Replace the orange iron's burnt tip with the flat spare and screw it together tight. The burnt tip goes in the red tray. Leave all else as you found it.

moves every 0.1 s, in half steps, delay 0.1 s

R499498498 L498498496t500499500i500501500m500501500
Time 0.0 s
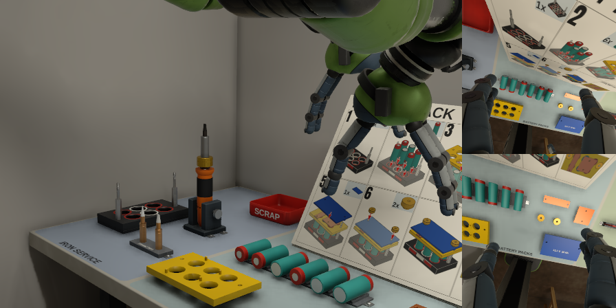C512 R544546432503600504587500451126t500425646i512574647m488574647e506484351 L545536494506600501583495445126t500575645i512426647m488426647e462472446

L492494502t500491500i500509500m500509500
L479488508501498502500t500488500i500512500m500512500
L456480524501496502500t500489500i500511500m500511500
R498498496 L431474540500494504500t500489500i500511500m500511500
L408470554501492506500t500489500i500511500m500511500
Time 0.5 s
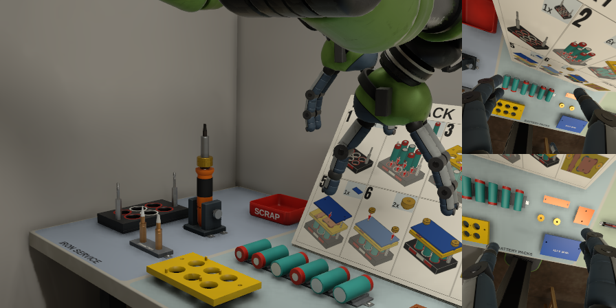C512 R544546432502600504587500451126t500425646i512574647m488574647e506483351 L544535495506600501584496445113t500566646i512436647m488436647e461474446

L397468562502492508500t500489500i500511500m500511500
L389472565502490508500t500489500i500511500m500511500
L390472567502490508500t500489500i500511500m500511500
L390474567502490508500t500489500i500511500m500511500
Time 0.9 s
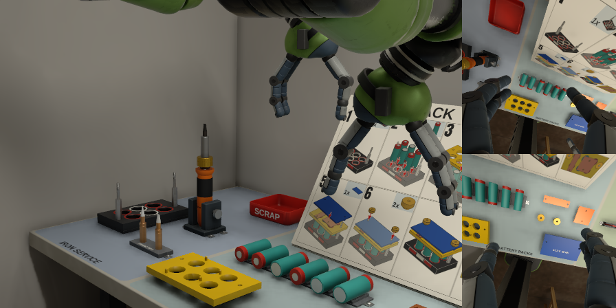C512 R544546432502600504587500451126t500425646i512574647m488574647e506484351 L527530506502600502586499450086t500552646i512449647m488449647e453477448

L389474565502492508500t500489500i500511500m500511500
L389476565502492508500t500489500i500512500m500512500
L388478566502492508500t500488500i500512500m500512500
L390480567502490508500t500494499i500504499m500504499
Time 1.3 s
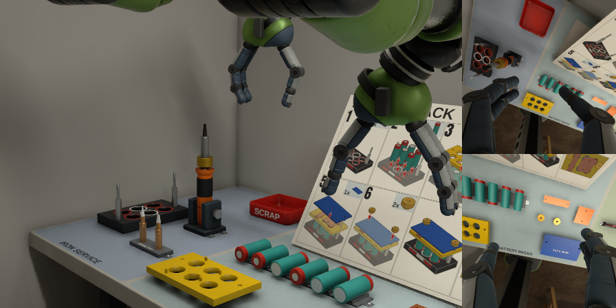C512 R544546432502600504587500451126t500425646i512574647m488574647e506484351 L508526517498600503589503454060t500539646i512462647m488462647e446478451

L393482563502490508500t500481495i500514497m500514497
L408486554501492506500t500495499i500504499m500504499
L432494538501494506500t500484496i500513498m500513498
L458498523t500506502i500497501m500497501
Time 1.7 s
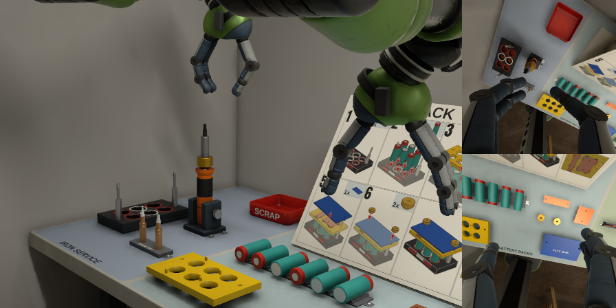C512 R544546432502600504587500451126t500425646i512574647m488574647e506484351 L492523528494600503591507459037t500526644i512472645m488472645e440477456

hold
hold
Li500497501m500497501
hold
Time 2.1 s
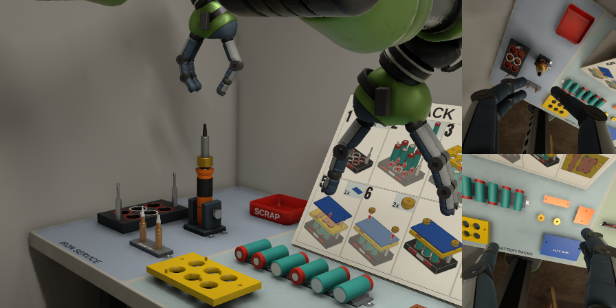C512 R544546432502600504587500451126t500425646i512574647m488574647e506484351 L485523532492600503591509461039t500528645i512472646m488472646e438476458

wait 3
L498496496
L497496495
hold
L499496494
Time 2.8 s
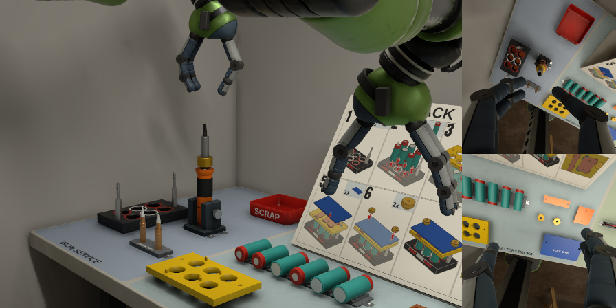C512 R544546432502600504587500451126t500425646i512574647m488574647e506484351 L485523532492600503591509461042t500530645i512471647m488471647e438476458

hold
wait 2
L498498496
R496498495 L495498494 B502500500
R491498491 L489498492 B505500500
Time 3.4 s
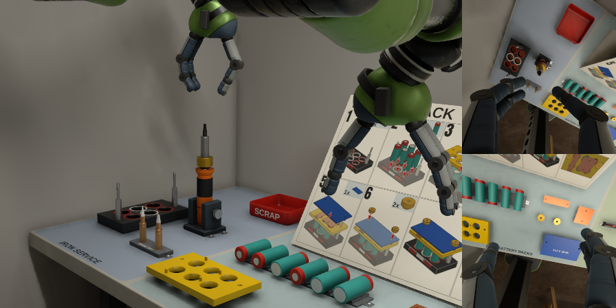C512 R544546432502600504587500451126t500425646i512574647m488574647e506484351 L485523532492600503591509461042t500530645i512471647m488471647e438476458

R485500487 L485498487 B508500500
R480500483 L481500485 B511500500
R475500481 L477498480 B513500500
R472498478 L473498477 B514500500
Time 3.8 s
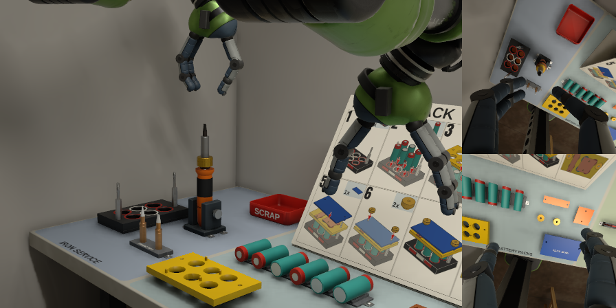C512 R544546432503600504587500451126t500425646i512574647m488574647e507485351 L485523532492600503592509461042t500530645i512471647m488471647e440478458

R469500477 L471498476 B514500500
R469498477 L468498476 B514500500
R472498478 L469496477 B513500500
R475498481 L475496481 B512500500
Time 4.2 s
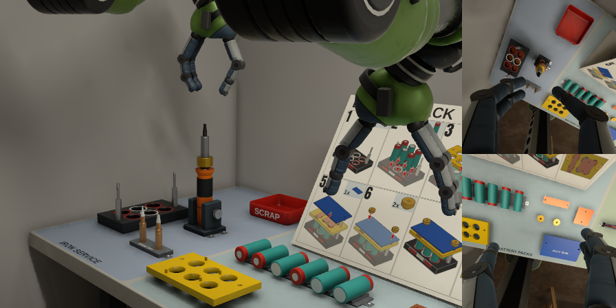C512 R545546432503600504587500451126t500425646i512574647m488574647e508488350 L485523532492600503591509461042t500530645i512471647m488471647e442481458

R480498483 L481498485 B509500500
R485500487 L487498486 B506500500
L491498491
hold
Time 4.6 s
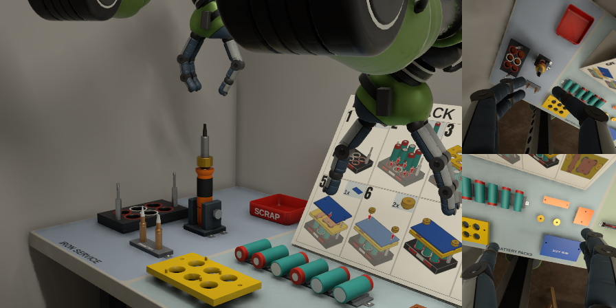C512 R545547432502600504587500451126t500425646i512574647m488574647e509490350 L485523532492600503591509461042t500530645i512471647m488471647e443483457

hold
hold
hold
hold
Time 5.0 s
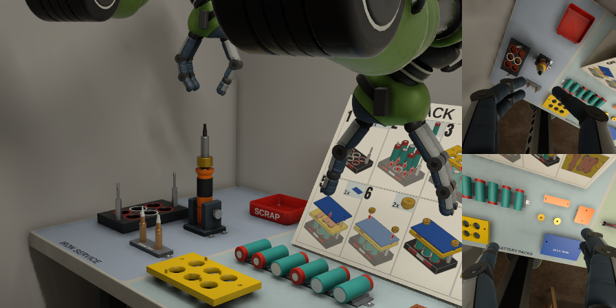C512 R544546432503600504587500451126t500425646i512574647m488574647e508490349 L484523531492600503592509461042t500530645i512471647m488471647e443483457

R501498497 L501500497
R498490496e501490502 Le500490500
R498480496e501480502 Le499482498
R498474496e502474504 L498496496e499476498
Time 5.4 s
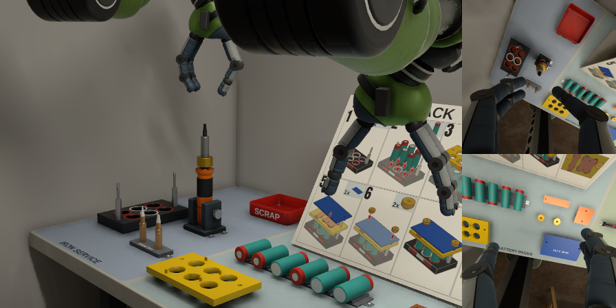C512 R544546432502600504587500451126t500425646i512574647m488574647e508490349 L485523532492600503591509461042t500530645i512471647m488471647e443483457

R498478496e502478504 L498496496e500480500
hold
hold
hold
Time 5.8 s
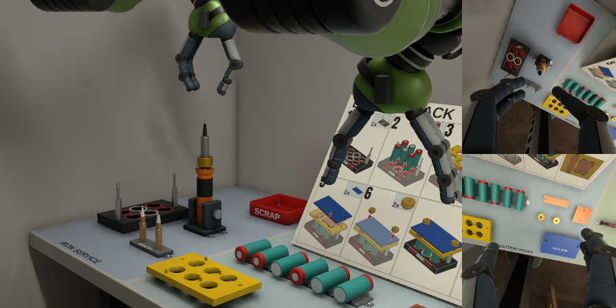C512 R544543432503600504587500451126t500425646i512574647m488574647e508486349 L484523532492600503591509461042t500530645i512471647m488471647e443480457

hold
hold
L498498496
Lt500498500i500503500m500503500
L498510496t500495499i500504499m500504499
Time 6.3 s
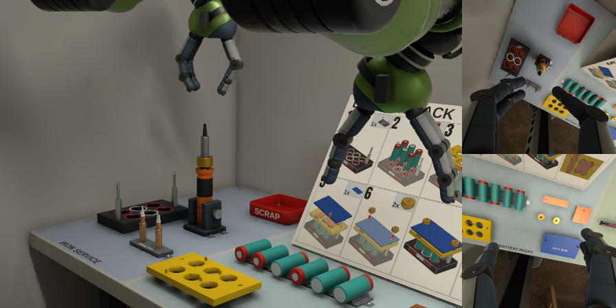C512 R544543432502600504587500451126t500425646i512574647m488574647e508486349 L484523532492600503591509461042t500530645i512471647m488471647e443480457

L498524496t500499500i500502500m500502500
L496546497t500494499i500505499m500505499
L494560496500502500500t500500501i500500501m500500501
L494566496502506499500
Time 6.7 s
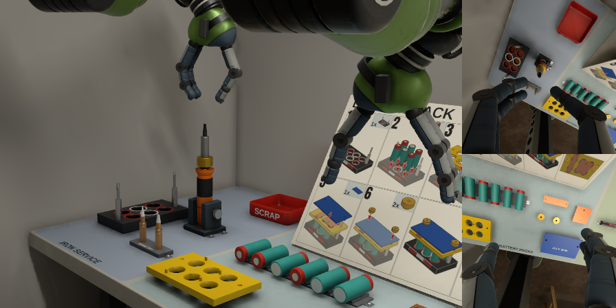C512 R544543432502600504587500451126t500425646i512574647m488574647e508486349 L484526532492600503592509461036t500527645i512474646m488474646e442480456

L494560496502512499500t500502501
L496558497502522499500
L499560498500532500500
L499564498500540500500
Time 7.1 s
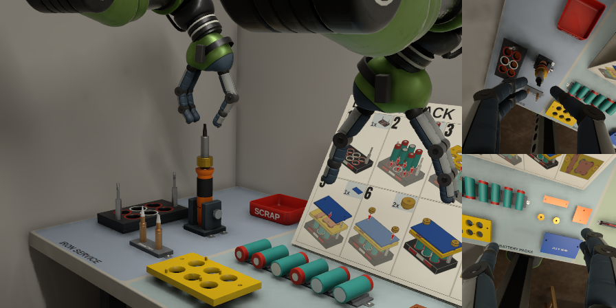C512 R544543432503600504587500451126t500425646i512574647m488574647e508486349 L483539532492600504588509453036t500526646i512474647m488474647e442480456

L499566498500542500500
L499566498500542500500
L500562496500542500500
L500552496500534500500
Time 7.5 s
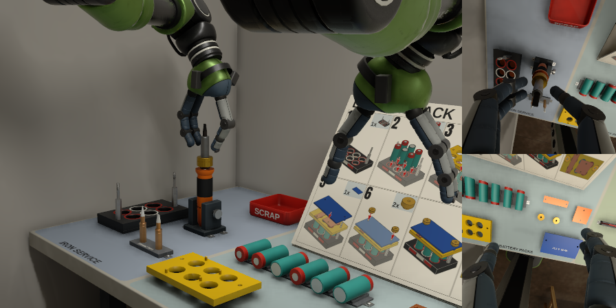C512 R544543432502600504587500451126t500425646i512574647m488574647e508486349 L483551532493600505574509433036t500527646i512474647m488474647e444477460

L499536494502528499500
L498520496502546499500
L497508495502578499500
L498500496500604500500
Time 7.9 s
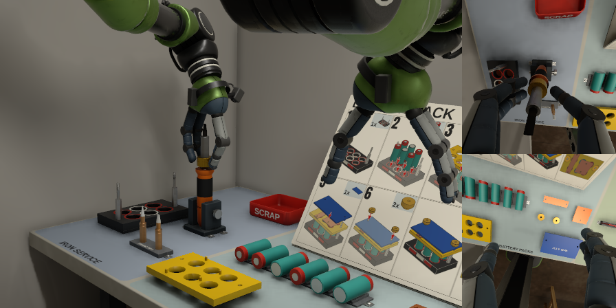C512 R544543432503600504587500451126t500425646i512574647m488574647e508486349 L483557532495600507557509418036t500527646i512474647m488474647e446474464

L498498496500618500500
L498496496498620501500
L496496495498622501500
L497494495498622501500
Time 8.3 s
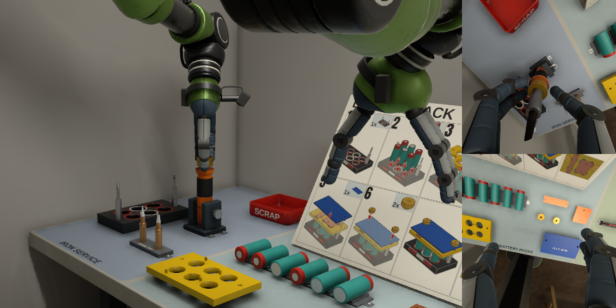C512 R544543432502600504587500451126t500425646i512574647m488574647e508486349 L483558532501600509494509401036t500527646i512474647m488474647e451468470

L496496495500622500500
L498496496500622500500
L496496497501622502500
L499496498501622502500
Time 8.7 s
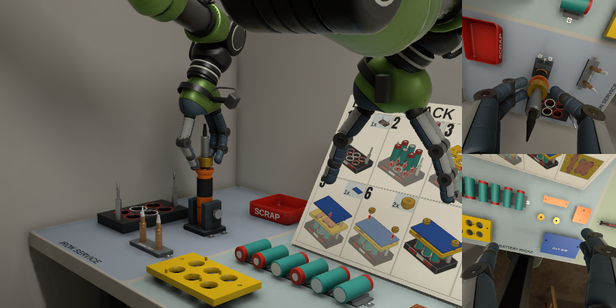C512 R544543432503600504587500451126t500425646i512574647m488574647e508486349 L483557532507600506430509429036t500527646i512474647m488474647e455466470

L498496496501620502500
L499496498501620502500
L498498496501620502500
L496498497501602502500
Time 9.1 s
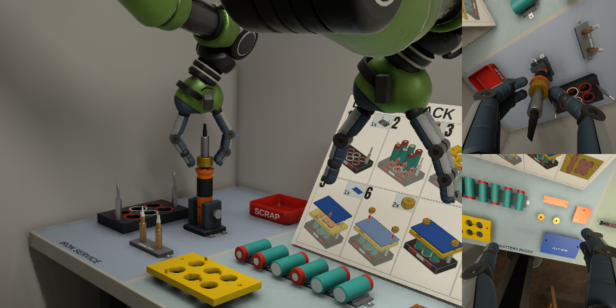C512 R544543432502600504587500451126t500425646i512574647m488574647e508486349 L483557532509600500401509491036t500527646i512474647m488474647e455472463

L498498496500576500500
L498496496500546500500
hold
L501498497502510499500
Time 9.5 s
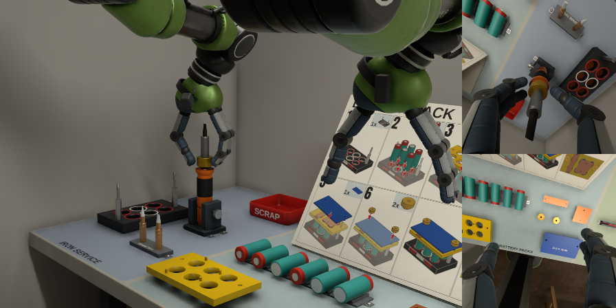C512 R544543432502600504587500451126t500425646i512574647m488574647e508486349 L483557532508600496406509533036t500527646i512474647m488474647e452477456

hold
hold
hold
L496498497500498500500t500497500i500504500m500504500
L497500499t500489500i500512500m500512500
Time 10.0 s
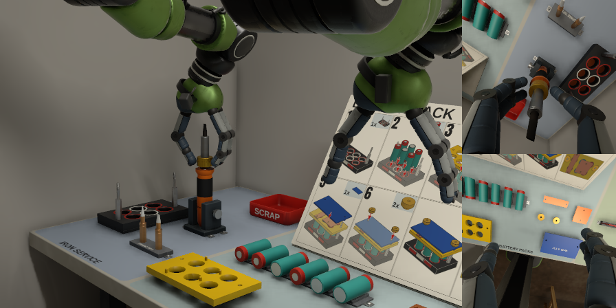C512 R544543432502600504587500451126t500425646i512574647m488574647e508486349 L483557532508600497407509536036t500527646i512474647m488474647e452478455

Lt500491497i500508498m500508498
L499500498500498500500t500497499i500504499m500504499
Lt500495498i500504498m500505498
L499496498500496500500t500482493i500515495m500516495
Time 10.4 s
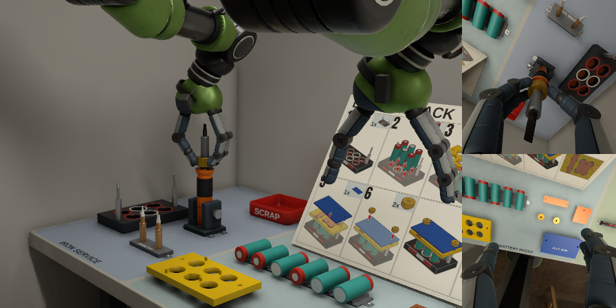C512 R544543432503600504587500451126t500425646i512574647m488574647e508486349 L483558532508600497407509535023t500520645i512481647m488480647e452478456

L499496498500494500500t500469485i500525490m500526490
L499496498500484500500t500465480i500529487m500530486
L500496496500450500500
L500496496500412500500
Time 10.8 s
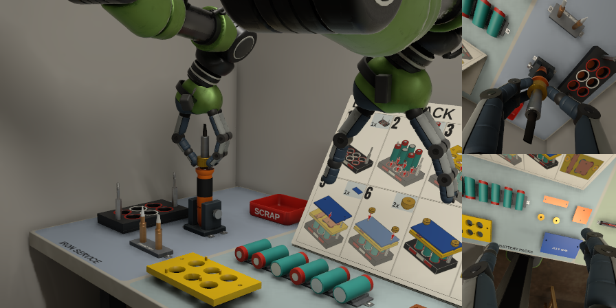C512 R544543432502600504587500451126t500425646i512574647m488574647e508486349 L482558532508600497406509532019t500518644i512482646m488482646e452477457

L500496496500384500500t500467481
L500496496500374500500
L500496496500370500500
L500494496500370500500
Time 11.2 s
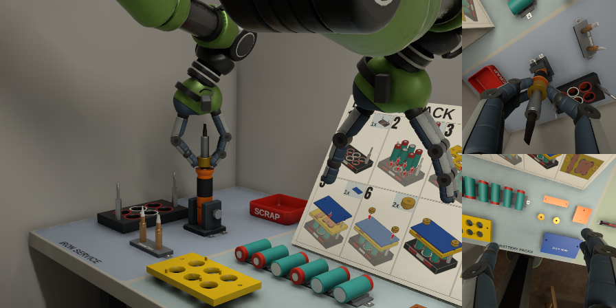C512 R544543432503600504587500451126t500425646i512574647m488574647e508486349 L483558532509600502404509475019t500518644i512483646m488482646e455471464

L500494496498370501500
L501494497498370501500
L501496497498368501500
L501496497500368500500
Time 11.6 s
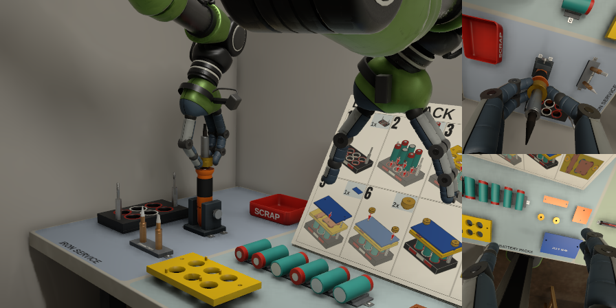C512 R544543432502600504587500451126t500425646i512574647m488574647e508486349 L483558532505600508446509416019t500518644i512483646m488482646e455466471

L501496497499368498500
L501496497499370498500
L499496498499370498500
L499496498500370500500
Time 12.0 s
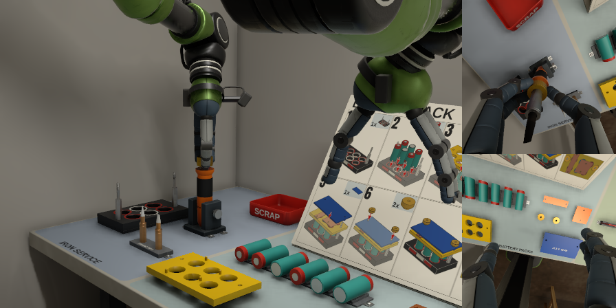C512 R544543432502600504587500451126t500425646i512574647m488574647e508486349 L483558532498600509518509402019t500518644i512483646m488482646e450469470

L499496498502368499500
L499496498502368499500
L497496499501368497500
L497496499501368497500
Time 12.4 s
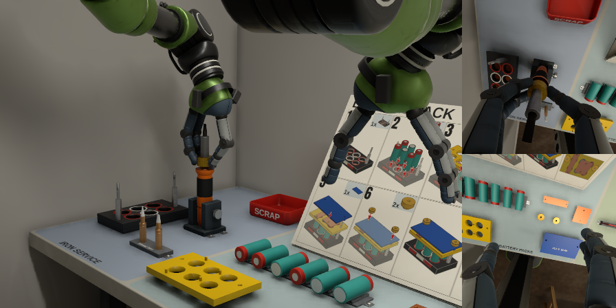C512 R544543432502600504587500451126t500425646i512574647m488574647e508486349 L484558532492600505580510441019t500518644i512483646m488482646e444476461

L497496499501368497500
L496496497502368499500
L496496497502370499500
L496496497502374499500
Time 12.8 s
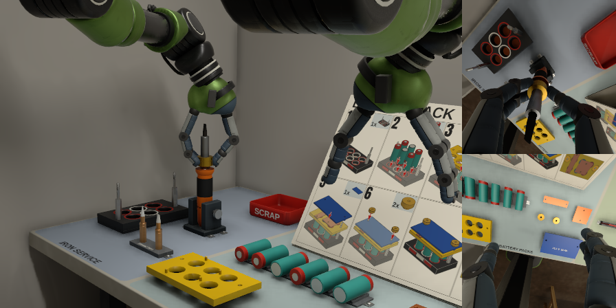C512 R544543432502600504587500451126t500425646i512574647m488574647e508486349 L484558533491600498599509512019t500518644i512483646m488482646e441483452

L496496497502398499500
L498496496504426498500
L497496495502458499500
L497496495503478501500
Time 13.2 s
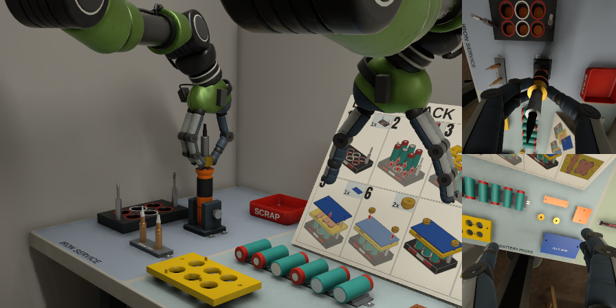C512 R544543432502600504587500451126t500425646i512574647m488574647e508486349 L483558533493600493576509564018t500518644i512483646m488482646e440485446

hold
hold
hold
hold
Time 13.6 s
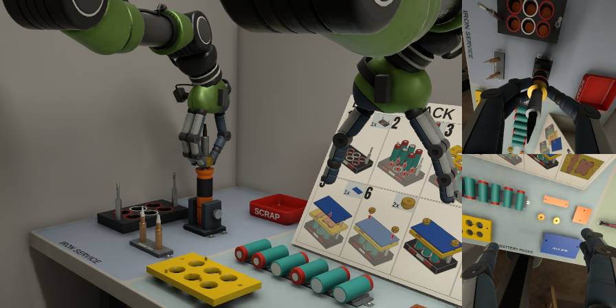C512 R544543432502600504587500451126t500425646i512574647m488574647e508486349 L483558533494600494566509574018t500518644i512483646m488482646e440486445

Lt500482493i500515495m500516495
L499496494500502500500t500499500i500501500m500501500
L499496494500508500500t500501500i500499500m500499500
L500496496500518500500t500502500i500497500m500497500
L500498496500554500500t500502499i500496499m500496499
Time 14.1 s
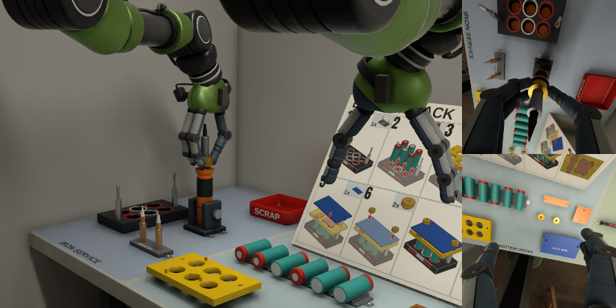C512 R544543432503600504587500451126t500425646i512574647m488574647e508486349 L483557533494600494568509573023t500521645i512481647m488481647e440486445

L499498494500592500500t500505500i500493500m500493500
L499498494500622500500t500506500m500495500
L500498496500632500500t500506500
L501496497501636497500t500502501
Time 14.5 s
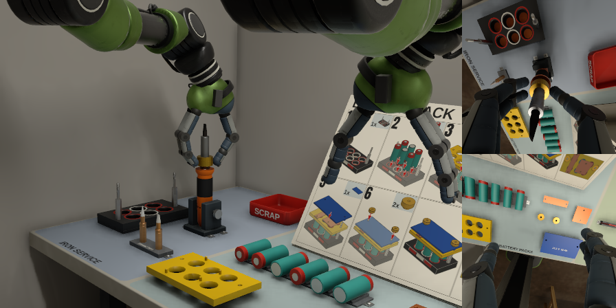C512 R544543432502600504587500451126t500425646i512574647m488574647e508486349 L483557532491600497595510530034t500526645i512475646m488475647e440484448

L501496497499636498500m500499500
L500496496499636498500
L500496496499636498500
L499498494499636498500
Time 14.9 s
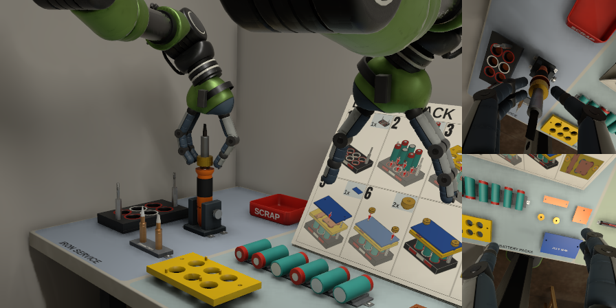C512 R544543432503600504587500451126t500425646i512574647m488574647e508486349 L483557532492600505588509453036t500527646i512474647m488474647e443479458

L499496494500636500500
L497496495498636501500
L497496495498634501500
L498496496498634501500
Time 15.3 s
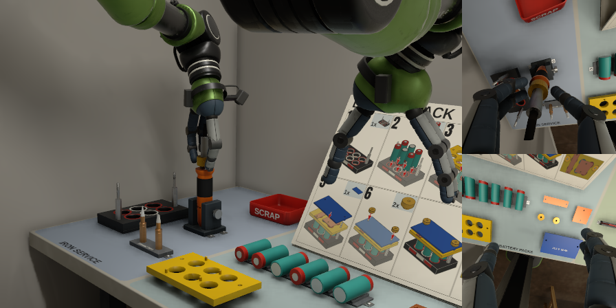C512 R544543432503600504587500451126t500425646i512574647m488574647e508486349 L483558532498600509529509405036t500527646i512474647m488474647e448471467

L498496496500634500500
L498494496500636500500
L496494495500636500500
L497496495499636503500
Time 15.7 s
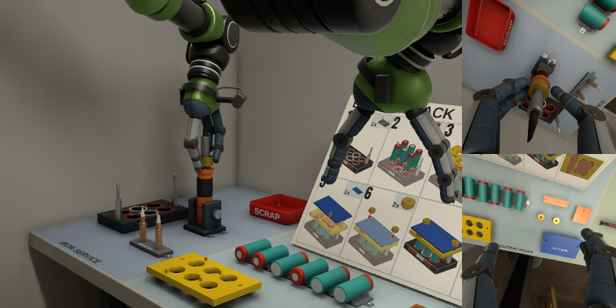C512 R544543432502600504587500451126t500425646i512574647m488574647e508486349 L483557532505600508453509412036t500527646i512474647m488474647e454466471

L496496497501636502500
L499496498501636502500
L496498497501636502500
L498498496501636502500
